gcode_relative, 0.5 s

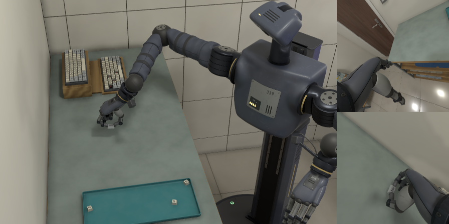R 437 -497 58, 0 0 -100, 77 -63 0, 11, tips 18 29 107, 18 64 108, 6 45 63, -10 42 56, -22 42 51. L 460 351 223, 0 0 -100, -100 0 0, 96, tips 15 12 123, 21 -106 124, 4 -106 125, -13 -107 122, -28 -104 102. Base. Camera 1397 694 1284, -59 -54 -61, -68 74 1

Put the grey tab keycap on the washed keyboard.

T1 G91 G1 X-59.0 Y-59.4 Z1.0 A0.1 B-0.4 C-20.4 S0.0
